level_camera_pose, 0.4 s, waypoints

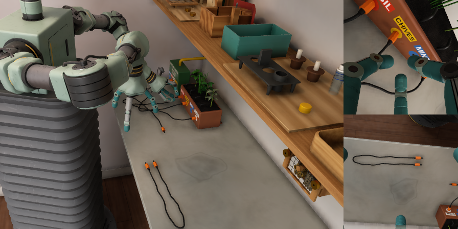R -87 615 911, 0 100 0, 12 0 99, 142, tips 0 -82 147, 71 41 147, -71 41 147. L 71 858 1453, 75 65 11, 65 -76 9, 23, tips 0 19 146, 17 -10 147, -17 -10 147. Base. Camera 1765, 4 56 83, 100 -7 0
R478654478500600500512500599142t500500500i500500500m500500500 L518715613575565511565424509023t500500500i500500500m500500500 B500500500

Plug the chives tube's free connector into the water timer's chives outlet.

L510713605566572477568430477023
